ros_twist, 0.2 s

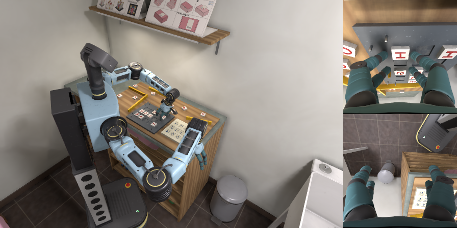R 392 -344 163, 0 0 -100, -50 86 0, 112, tips 19 -66 131, 19 66 131, -19 66 131, -19 -66 131. L 453 152 49, -18 32 -93, -90 -43 3, 43, tips 18 28 131, 19 -31 131, -19 -28 131, -19 28 131. Base. Camera -15 -844 967, 37 68 -64, 90 -44 5

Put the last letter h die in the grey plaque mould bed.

right_twist: {linear: {x: 0.000, y: 0.000, z: 0.000}, angular: {x: 0.00, y: 0.00, z: 0.00}}
right_gripper: {position: 0.112}
right_thumb: {thumb_x: 0.000, thumb_y: 0.000, thumb_z: 0.000}
right_index: {index_x: 0.000, index_y: 0.000, index_z: 0.000}
right_middle: {middle_x: 0.000, middle_y: 0.000, middle_z: 0.000}
right_ring: {ring_x: 0.000, ring_y: 0.000, ring_z: 0.000}
left_twist: {linear: {x: 0.005, y: 0.006, z: 0.053}, angular: {x: 0.00, y: 0.00, z: 0.00}}
left_gripper: {position: 0.042}
left_thumb: {thumb_x: 0.000, thumb_y: 0.000, thumb_z: 0.000}
left_index: {index_x: 0.000, index_y: 0.005, index_z: 0.002}
left_middle: {middle_x: 0.000, middle_y: 0.000, middle_z: 0.000}
left_ring: {ring_x: 0.000, ring_y: 0.000, ring_z: 0.000}
cmd_vel: {linear: {x: 0.000, y: 0.000}, angular: {z: 0.00}}
